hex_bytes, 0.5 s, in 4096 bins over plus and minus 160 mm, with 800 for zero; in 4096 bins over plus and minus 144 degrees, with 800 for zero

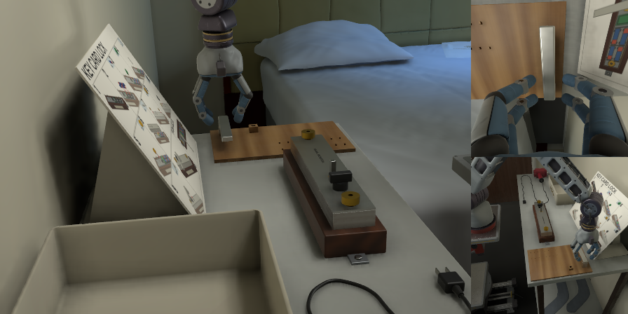R -45 345 1158, 0 100 8, -100 0 -8, 41, tips 18 -29 146, 18 29 146, -18 28 146, -18 -28 146. Camera 1205, -2 36 93, 100 5 0

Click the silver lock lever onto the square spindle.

80D7FD88C8007FD800FFF8008F67B48006C57948006CB794800935794
